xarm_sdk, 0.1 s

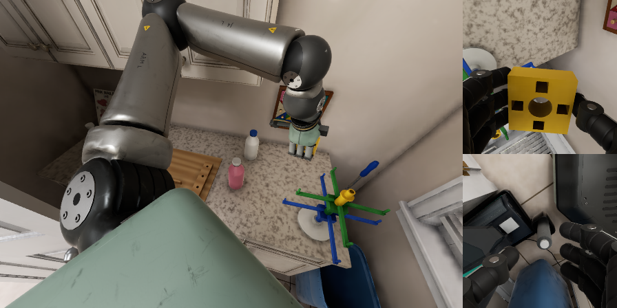R 61 -326 558, -1 0 -100, 0 100 0, 40, tips 0 -30 145, 23 28 146, 0 28 146, -23 28 146. L 540 136 1309, 54 -9 -84, 83 23 51, 52, tips 0 36 144, 23 -34 147, 0 -34 147, -23 -34 147. Base. Head 45 48. Camera 109 55 1663, 47 47 -74, 70 -71 0
right.set_servo_cartesian([61.4, -326.2, 558.3, -179.8, -0.7, -179.9])
right.set_gripper_position(268)
right.move_thumb(0.0, -29.9, 144.8)
right.move_index(23.0, 27.6, 146.4)
right.move_middle(0.0, 27.6, 146.4)
right.move_ring(-23.0, 27.6, 146.4)
left.set_servo_cartesian([539.7, 135.5, 1309.2, 148.9, 11.2, 98.6])
left.set_gripper_position(353)
left.move_thumb(0.0, 36.2, 144.3)
left.move_index(23.0, -33.9, 146.6)
left.move_middle(0.0, -33.9, 146.6)
left.move_ring(-23.0, -33.8, 146.6)
base.move(0.0, 0.0, 0.0)
head.move(44.7, 48.0)

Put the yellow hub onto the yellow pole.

right.set_servo_cartesian([61.4, -326.0, 558.4, -179.8, -0.7, -179.9])
right.set_gripper_position(270)
right.move_thumb(0.0, -29.8, 144.9)
right.move_index(23.0, 27.9, 146.5)
right.move_middle(0.0, 27.9, 146.5)
right.move_ring(-23.0, 27.9, 146.5)
left.set_servo_cartesian([533.3, 82.2, 1321.9, 155.3, 9.8, 93.3])
left.set_gripper_position(255)
left.move_thumb(0.0, -1.5, 130.5)
left.move_index(23.0, -12.1, 141.6)
left.move_middle(0.0, -12.1, 140.7)
left.move_ring(-23.0, -12.0, 140.7)
base.move(0.1, 0.1, 0.0)
head.move(44.6, 48.0)
